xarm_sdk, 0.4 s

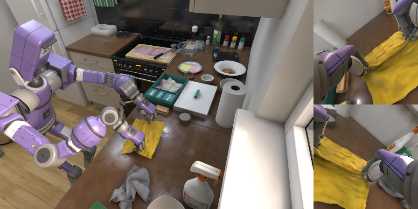R 674 -80 40, 1 0 -100, 100 -5 1, 0, tips 15 37 125, 22 50 125, 1 51 125, -13 47 122. L 669 89 40, 1 0 -100, -100 7 -1, 0, tips 13 -39 124, 22 -50 126, 2 -50 125, -12 -47 121. Base. Camera 934 -534 754, -25 71 -66, 96 29 -5
right.set_servo_cartesian([674.4, -80.1, 40.5, 179.3, -0.2, 87.4])
right.set_gripper_position(0)
right.move_thumb(15.3, 36.6, 124.8)
right.move_index(21.7, 49.6, 125.5)
right.move_middle(1.4, 50.7, 125.2)
right.move_ring(-12.6, 47.0, 122.1)
left.set_servo_cartesian([669.1, 89.1, 39.8, -179.2, -0.2, -94.2])
left.set_gripper_position(0)
left.move_thumb(13.2, -38.6, 124.5)
left.move_index(22.0, -50.4, 125.7)
left.move_middle(1.6, -49.6, 125.4)
left.move_ring(-12.3, -47.0, 121.1)
base.move(0.0, 0.0, 0.0)

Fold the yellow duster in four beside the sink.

right.set_servo_cartesian([675.5, -80.3, 76.7, 177.4, 0.1, 86.9])
right.move_thumb(20.5, 77.2, 102.4)
right.move_index(17.7, 25.4, 112.6)
right.move_middle(4.8, 40.1, 119.0)
left.set_servo_cartesian([673.1, 89.0, 76.5, -177.5, -0.1, -94.0])
left.move_thumb(20.4, -78.6, 102.3)
left.move_index(17.9, -25.5, 113.5)
left.move_middle(5.1, -37.3, 117.9)
left.move_ring(-12.3, -47.9, 121.1)
base.move(0.3, 0.0, 0.0)
